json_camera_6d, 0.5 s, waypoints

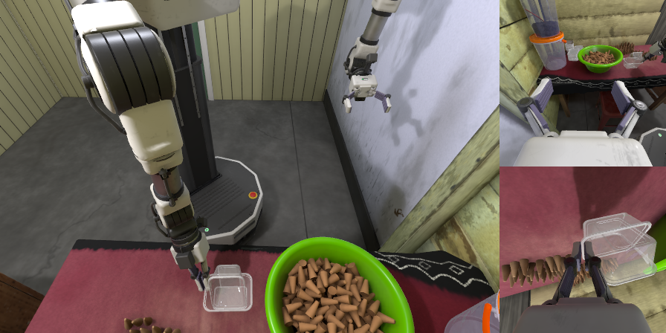R -114 293 625, 24 91 34, 97 -18 -19, 4. L 351 -166 735, -9 83 -55, -99 -2 14, 96. Camera 712, -1 -69 -72
{"right": {"position": [-0.114, 0.293, 0.625], "rotation": [0.109, -0.375, 0.920, 0.965, -0.181, -0.188], "gripper": 0.004}, "left": {"position": [0.351, -0.166, 0.735], "rotation": [-0.108, -0.557, -0.824, -0.990, -0.018, 0.142], "gripper": 0.096}}

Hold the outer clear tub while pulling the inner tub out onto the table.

{"right": {"position": [-0.114, 0.268, 0.599], "rotation": [0.109, -0.375, 0.921, 0.965, -0.182, -0.189], "gripper": 0.000}, "left": {"position": [0.351, -0.167, 0.735], "rotation": [-0.109, -0.557, -0.823, -0.990, -0.017, 0.142], "gripper": 0.096}}
